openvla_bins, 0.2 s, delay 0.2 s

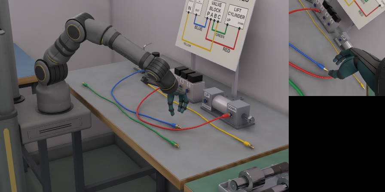R 116 54 1660, 1 92 38, 75 -26 61, 27, tips 13 19 105, 20 59 105, 6 59 105. Base. Camera 1617, -1 -92 -38

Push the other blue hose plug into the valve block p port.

124 138 140 127 114 122 86 128 128 128 128 128 128 128 128 128 128 128 128
